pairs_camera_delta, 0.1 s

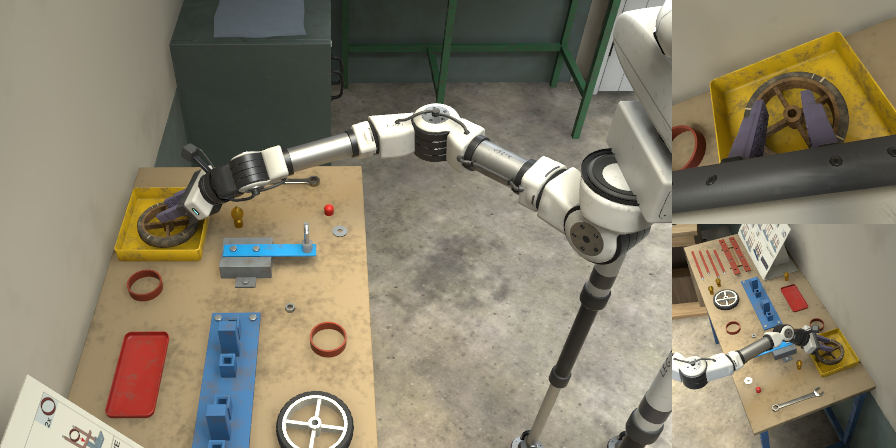R -343 -30 1396, -81 30 50, 18 -68 71, 35. Base. Camera 1013, 0 -72 -69

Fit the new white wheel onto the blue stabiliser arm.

position x=+24 y=+3 z=-46 rotation rx=+0.0 ry=-2.2 rz=-2.6 grip=+6
